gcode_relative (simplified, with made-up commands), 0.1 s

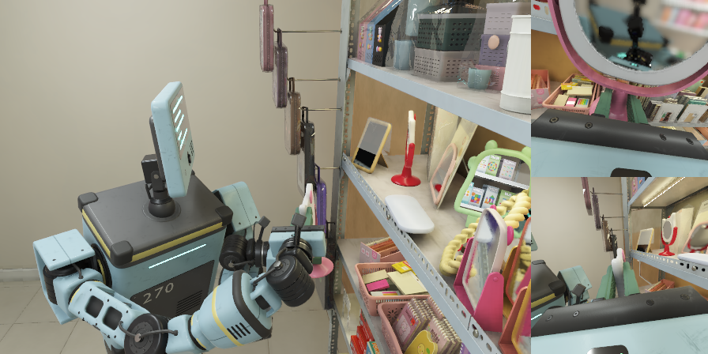R 438 169 1385, -59 78 19, 81 57 15, 14. L 428 230 1244, 73 68 1, 68 -73 -2, 25. Camera 1012 -448 1795, -70 62 -36, 66 75 -1

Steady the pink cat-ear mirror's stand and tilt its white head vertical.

T1 G91 G1 X0.0 Y-0.4 Z-0.2 A0.4 B-0.8 C-0.1 S9.1
T2 G91 G1 X0.0 Y0.0 Z0.0 A0.0 B0.0 C0.0 S0.0
